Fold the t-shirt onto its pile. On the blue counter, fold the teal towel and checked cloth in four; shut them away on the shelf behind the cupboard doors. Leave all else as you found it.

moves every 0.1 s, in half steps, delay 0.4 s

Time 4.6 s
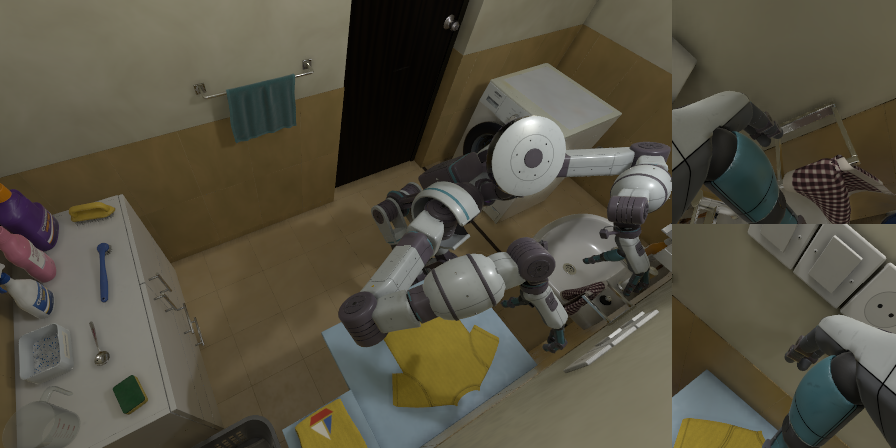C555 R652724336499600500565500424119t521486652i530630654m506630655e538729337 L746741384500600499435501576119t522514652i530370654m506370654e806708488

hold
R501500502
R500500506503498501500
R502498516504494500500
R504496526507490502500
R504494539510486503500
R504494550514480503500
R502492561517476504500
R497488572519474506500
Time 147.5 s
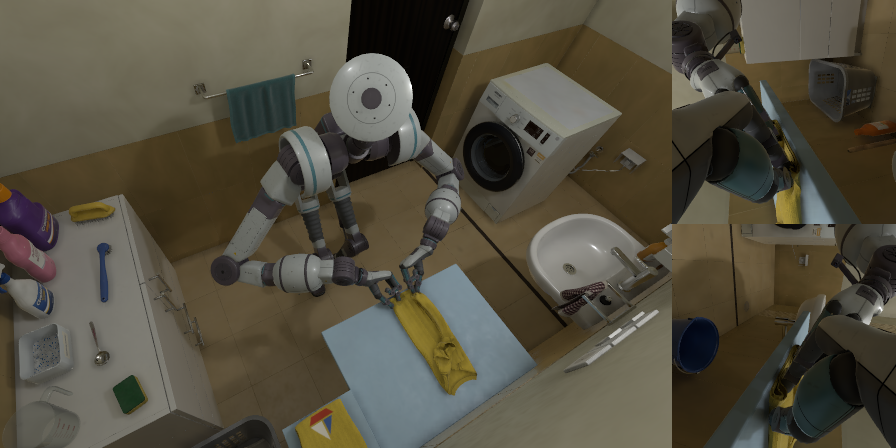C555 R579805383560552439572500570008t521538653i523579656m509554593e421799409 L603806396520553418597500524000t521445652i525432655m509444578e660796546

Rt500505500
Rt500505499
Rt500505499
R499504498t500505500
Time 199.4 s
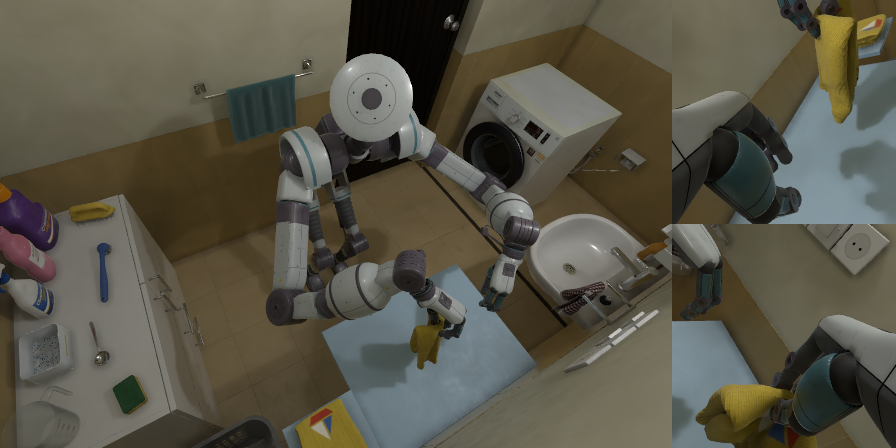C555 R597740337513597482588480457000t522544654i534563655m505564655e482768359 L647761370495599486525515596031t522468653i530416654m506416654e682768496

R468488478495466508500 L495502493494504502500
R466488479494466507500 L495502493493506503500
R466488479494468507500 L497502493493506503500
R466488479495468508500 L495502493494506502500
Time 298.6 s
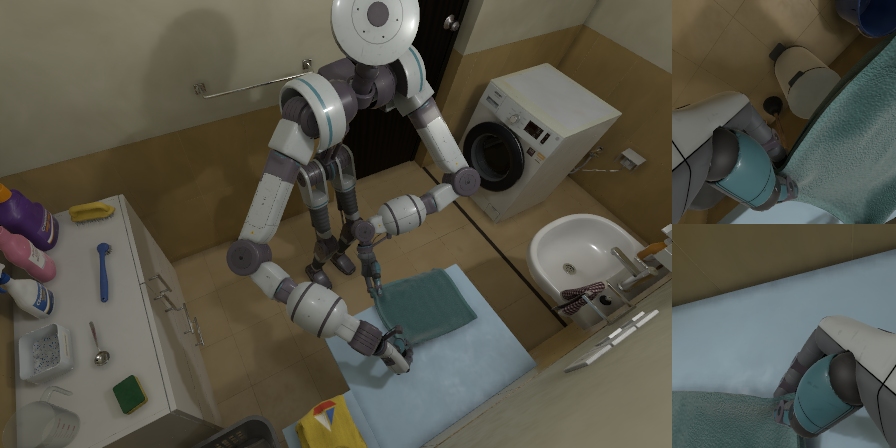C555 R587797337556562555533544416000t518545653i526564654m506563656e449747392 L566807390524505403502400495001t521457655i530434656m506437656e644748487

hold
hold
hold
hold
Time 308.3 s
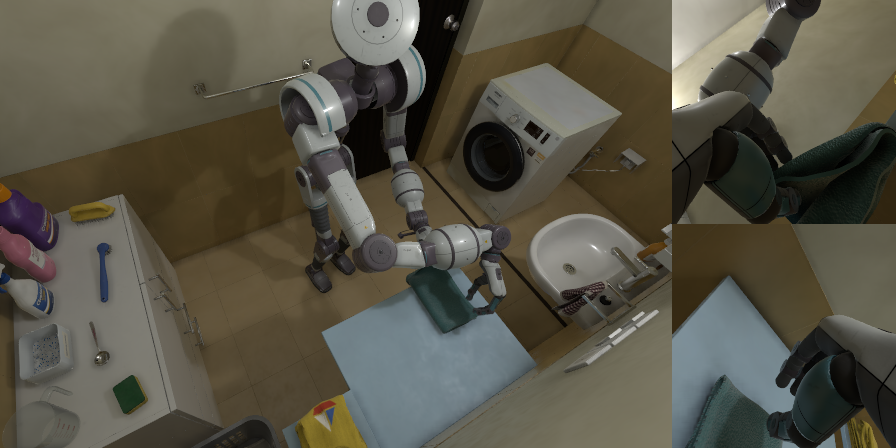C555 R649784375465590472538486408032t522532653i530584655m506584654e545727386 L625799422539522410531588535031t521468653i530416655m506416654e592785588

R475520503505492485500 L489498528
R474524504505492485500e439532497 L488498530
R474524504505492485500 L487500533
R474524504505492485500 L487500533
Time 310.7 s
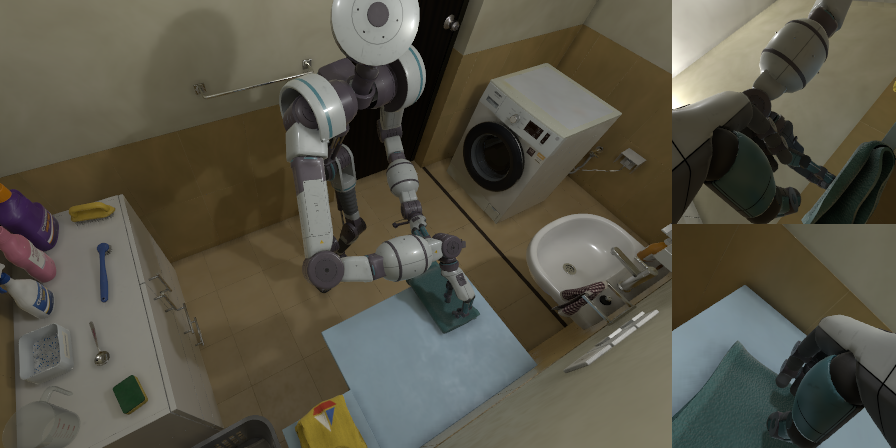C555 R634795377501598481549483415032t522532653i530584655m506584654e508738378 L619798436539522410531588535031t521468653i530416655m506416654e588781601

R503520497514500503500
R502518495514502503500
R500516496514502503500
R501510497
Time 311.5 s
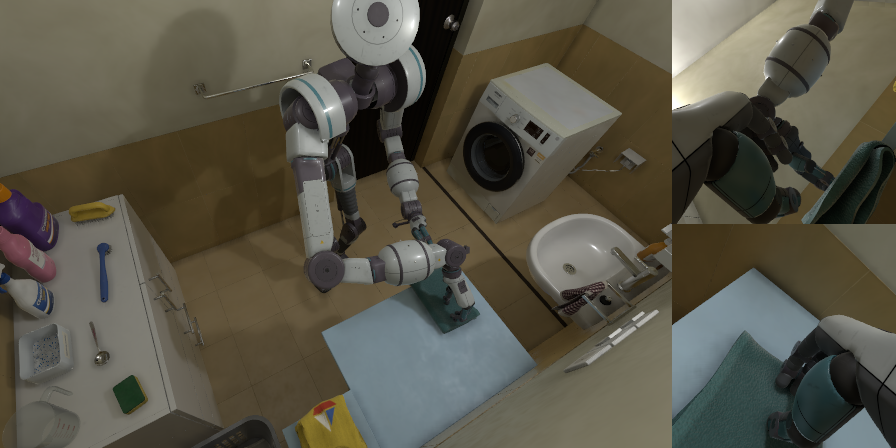C555 R634800377497600495548497412032t522532653i530584655m506584654e509739379 L619798436539522410531588535031t521468653i530416655m506416654e588781601

hold
hold
hold
R500502500
hold
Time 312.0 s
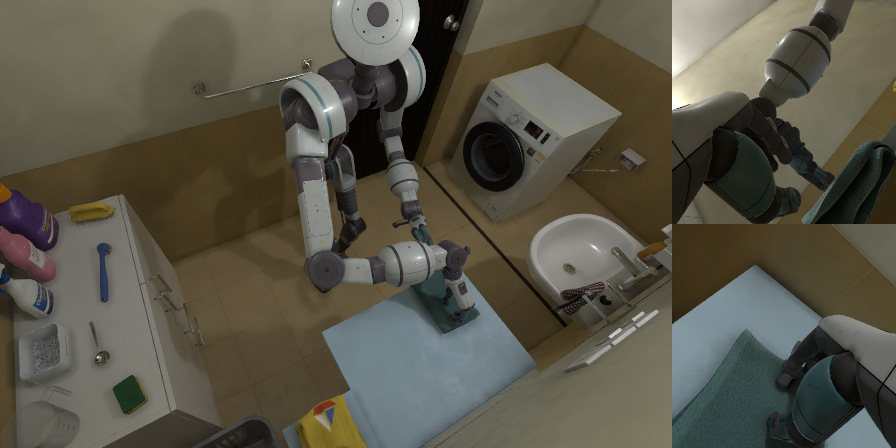C555 R635801377497600496548498412032t521532653i530584655m506584654e509739379 L619798436539522410531588535031t521468653i530416655m506416654e588781601

R501502497
R502502495
R505502492
R508502486
R510502481
R510502477
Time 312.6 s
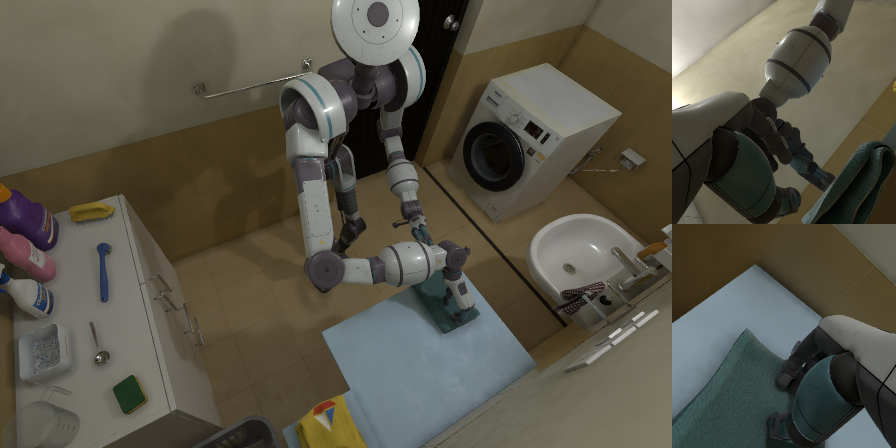C555 R635801376497600496548498412032t521532653i530584654m506584654e509739379 L619798436539522410531588535031t521468653i530416655m506416654e588781601

R512502476
R512502476
R512502476i500501500
R512502476
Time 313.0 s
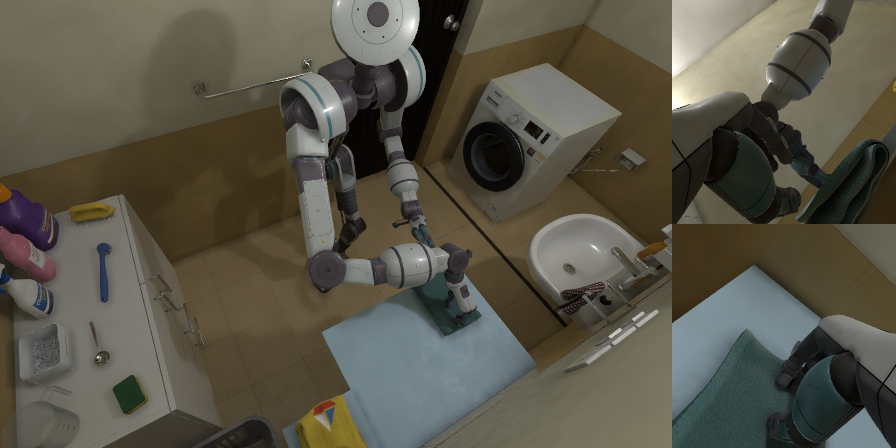C555 R636801374496600496548498412032t521532653i530584654m506584654e510739379 L619798436539522410531588535031t521468653i530416655m506416654e588781601

R512502476
R512502476500500500500
R514502475
R514502475i499501501
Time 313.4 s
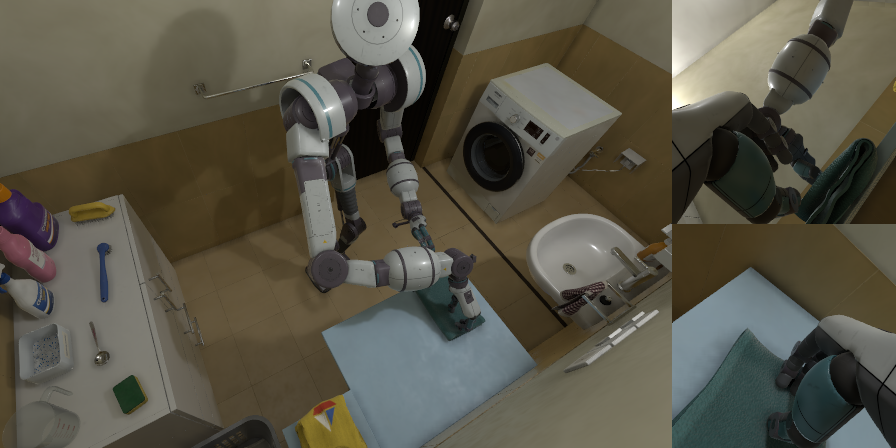C555 R639802369496600496548498412032t521532653i530584654m506584654e512738379 L619798436539522410531588535031t521468653i530416655m506416654e588781601

R513502478
R511502479
R508502482
R507502485i501502500
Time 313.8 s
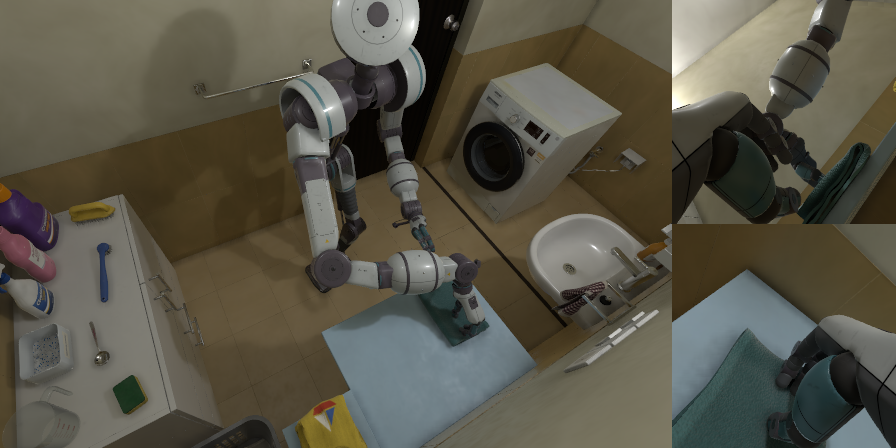C555 R642802364496600496548498412032t521532653i530584654m506584654e514738380 L619798436539522410531588535031t521468653i530416655m506416654e588781601

R505502490m500500501
hold
hold
hold
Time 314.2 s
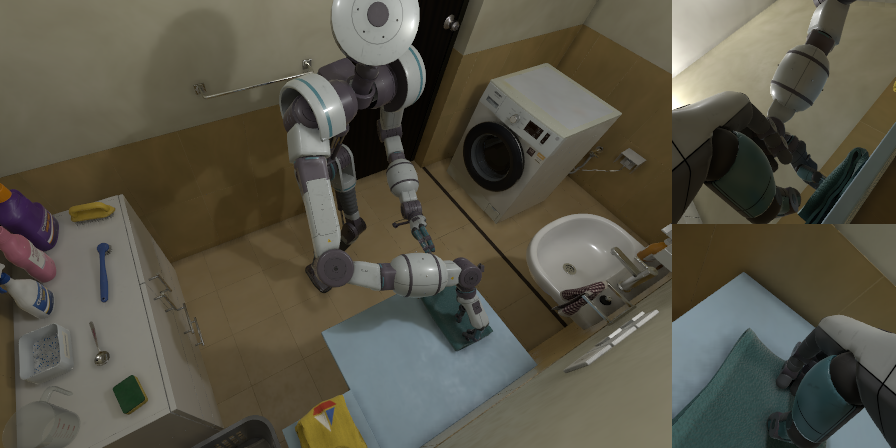C555 R644802360496600496548498412032t521532653i529584655m506584654e516737380 L619798436539522410531588535031t521468653i530416655m506416654e588781601

R502492499m500501500 L509486501503498503500
R502480499 L519472499507496508500
R502466499 L530454499513496512500
R501458502i500499500 L539442500516494515500
R505452502501500497500e498480488 L549432499517492517500
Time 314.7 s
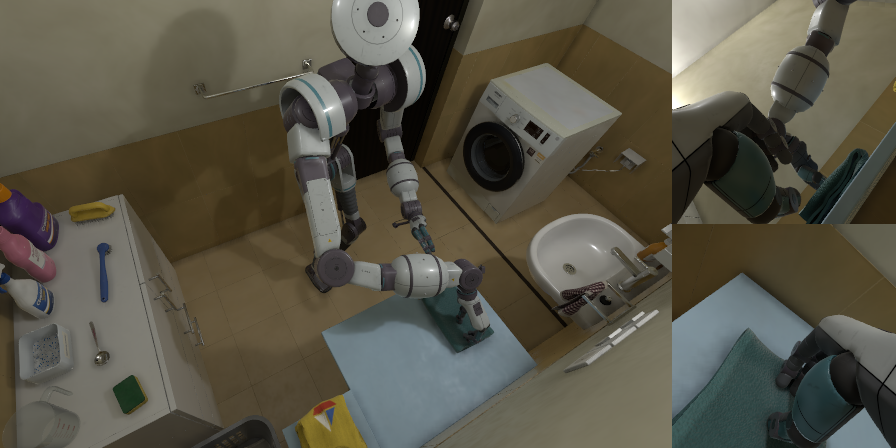C555 R644802359496600496548498412032t521532653i530584655m506584655e517737380 L619798436539522410531588535031t521468653i530416655m506416654e588781601

R510450503502500493500e496482489 L554430497517492517500
R513450501502502489500e495486491 L558432491515492518500
R516450503503502486500 L564438482515492516500
R519452506504502483500 L567446474512492515500
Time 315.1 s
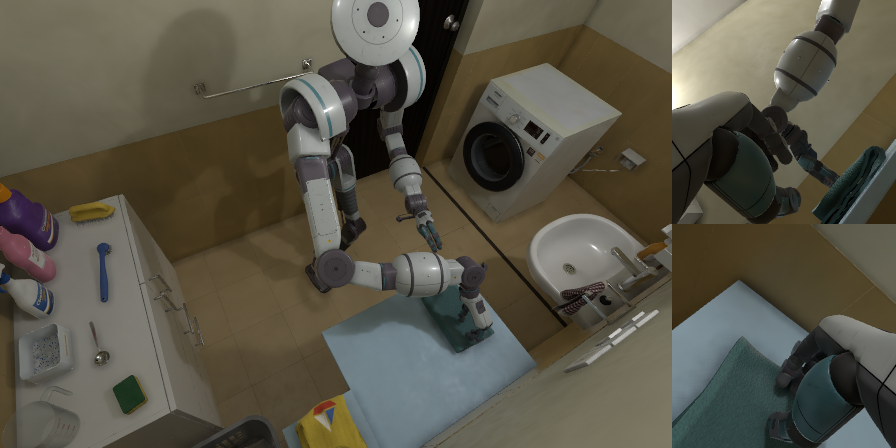C555 R644796359497600496548498412033t521532653i530585655m506585655e516735379 L625790436539532414523587543031t521467653i530416655m506416654e588779604

R519456506504502483500 L570452471512494515500
R522460507504502483500 L572456469509494514500
R522460507504502481500 L573456468509494514500
R522462507506502481500 L573456468509494514500
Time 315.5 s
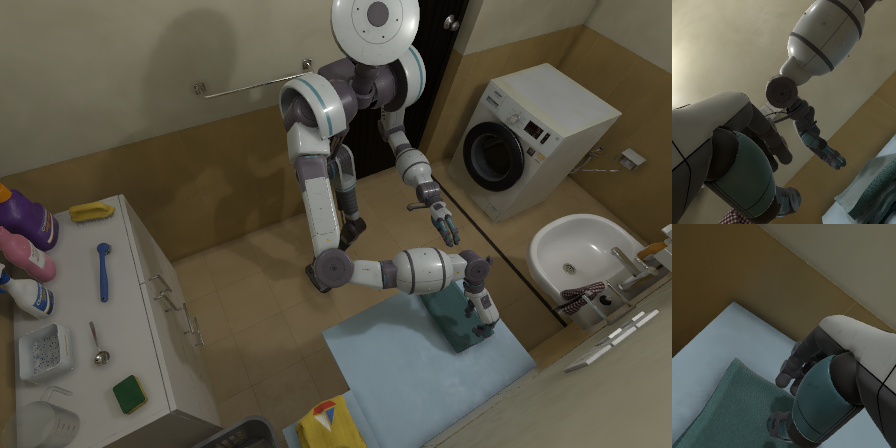C555 R647785360504600497547496412032t521532653i530584655m506585655e515732377 L637777434539546421509584554031t521467653i530416655m506416654e591780601

R522464507506502481500e495498498 L573456468509494514500
R524464506504502481500 L574460470509494514500
R527468509504502481500 L576464469508494516500
R530470510504502481500 L579464470508494516500
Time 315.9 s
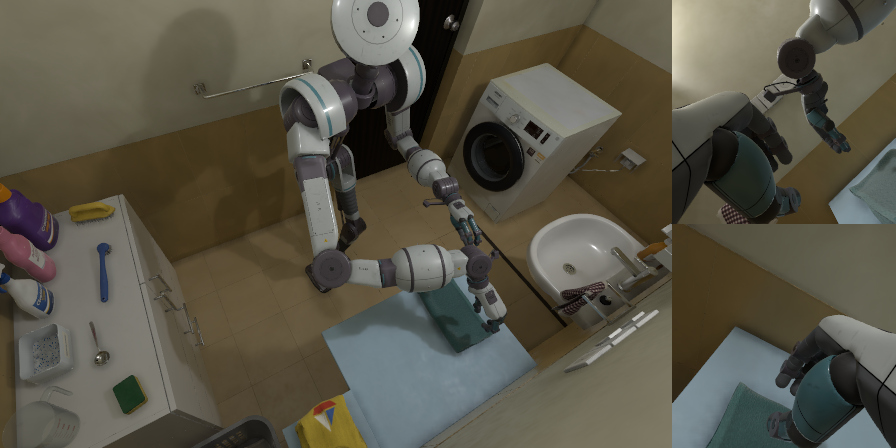C555 R652776361516599500545493411032t521532653i530584655m506585655e514732377 L652768428537556426498580560031t521467653i530416655m506416654e601783591

R532470511504502481500 L579466470508494516500
R532472511504502481500 L579466470506494515500
R532474511504502481500 L579468470506494517500
R532476511504502481500 L581470471508494516500e559478441
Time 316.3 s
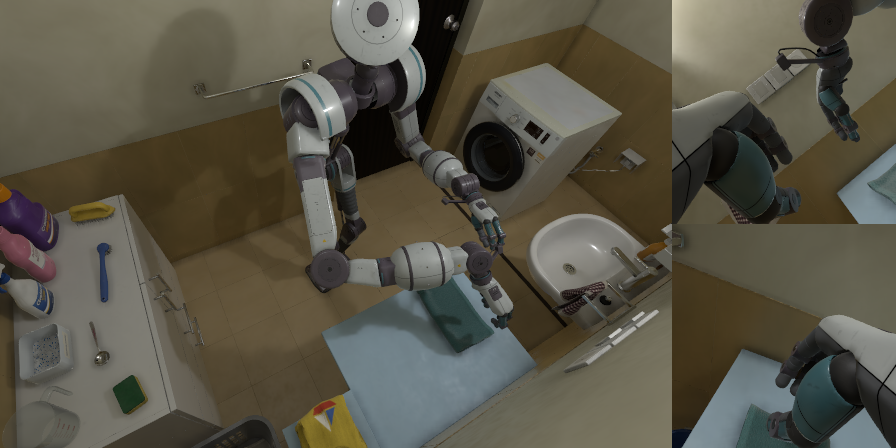C555 R657768363529596503543490410032t521532653i530584655m506585655e514733377 L667760422533565431487575564031t521467653i530416655m506416654e614782579

R535474513504502481500 L581470471506494517500
R535474513504502481500 L580474470506496517500
R537476512505502479500e512510510 L582476469505496518500
R537478512504502481500 L584478468505496518500
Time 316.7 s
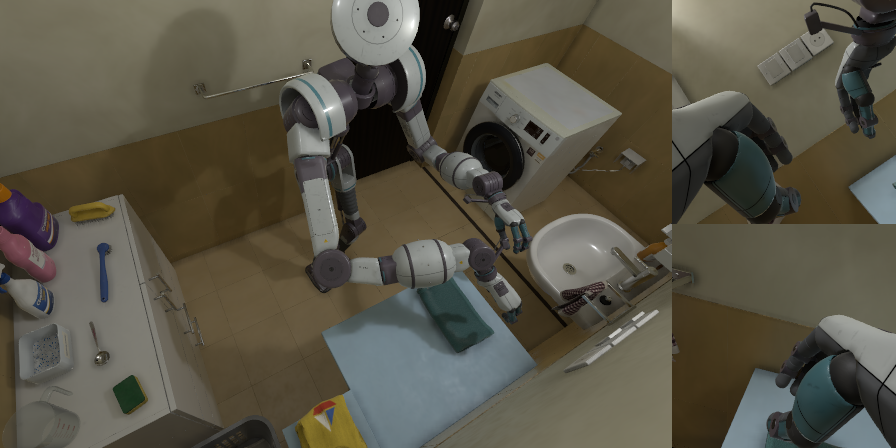C555 R664762365541591506540488409032t521532653i530584655m506585655e516735378 L683753416527571435476570567031t521467653i530416655m506416654e627779567

R539478513504502481500 L582480467505496519500
R542478514504502481500 L583480466505496519500
R544480513504502481500 L584484468503496520500
R545480513504502481500 L584486468501496521500
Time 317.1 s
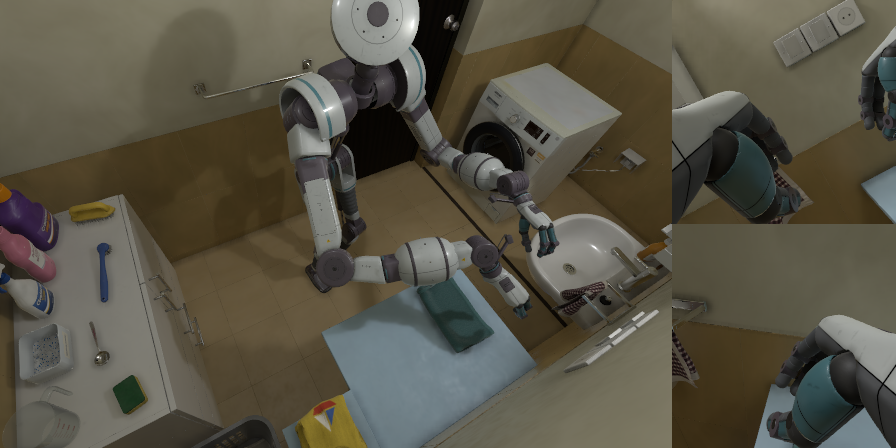C555 R672756368553585508537486408032t521532653i530584655m506585655e519737381 L700748411520577439465563569031t521467653i530416655m506416654e640772556

R546482515504502481500e529514519 L583490466502496523500
R547486512504502481500e530512518 L584494462502498523500
R548486514503502484500 L583498460501498525500
R545486513503502484500 L579502461501498525500
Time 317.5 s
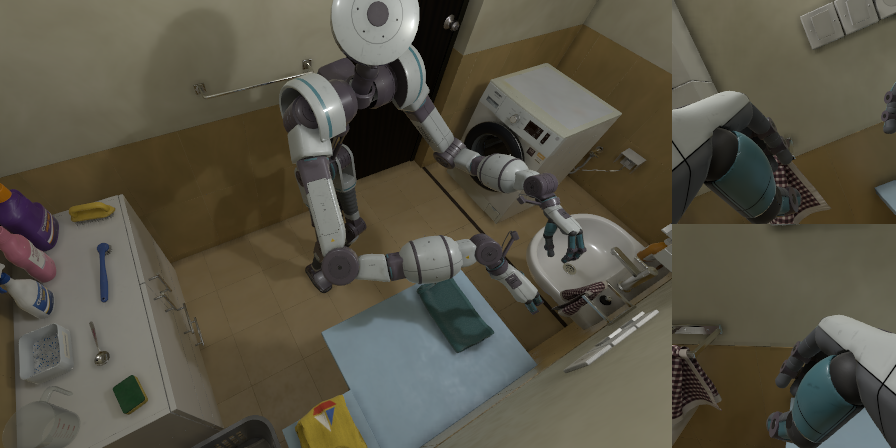C555 R680751371563577509534484407032t521532653i530584655m506585655e523740384 L716744404509581442455555570031t521467653i530416655m506416654e651764544

R542486514503502486500 L573502466500500522500
R531492509502502489500 L557502474500500517500
R524492506501502491500 L542500480501498513500
R512494504 L522500490500498506500
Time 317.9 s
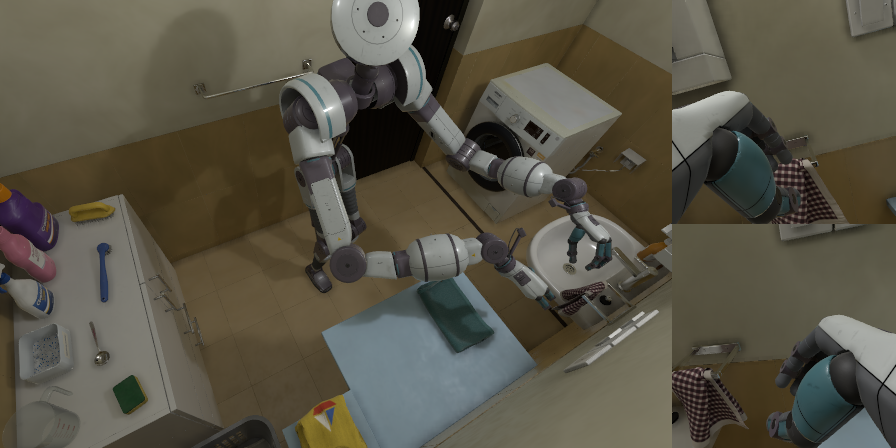C555 R691748374572569511531483406032t521532653i530584655m506585655e530742388 L733743397495582443445546570031t521467653i530416655m506416654e660754531

hold
hold
L500500500
Lt500502500i500498500m500498500
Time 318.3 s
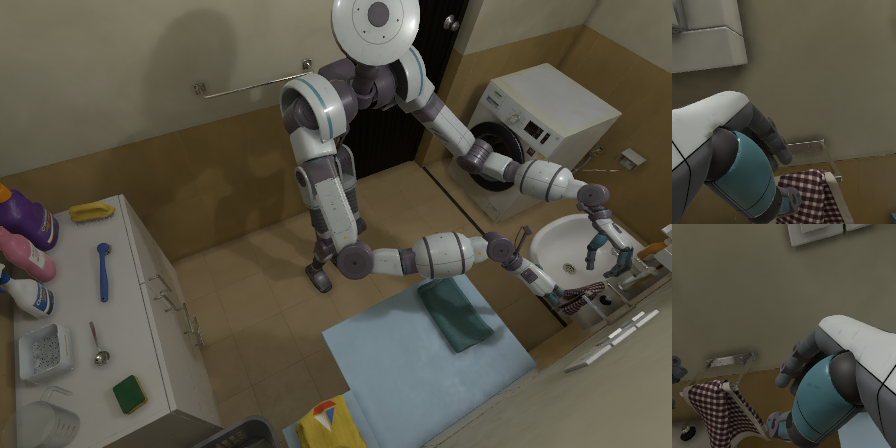C555 R698745376577563511528482406032t521532653i530584655m506585655e535744392 L745743391483580443440537570031t521467653i530416655m506416654e665744519

L502502495t500505500i500495500m500495500
L503504490
L502502489i500497500
L502502489
